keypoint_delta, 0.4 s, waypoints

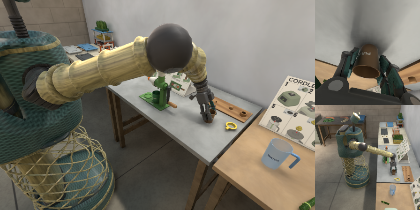R 314 541 707, 37 88 -28, 61 -1 79, 54. Base. Camera 586, 2 56 83, 100 -3 0

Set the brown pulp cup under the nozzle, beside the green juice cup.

R388387449531510543534472518 B500500500
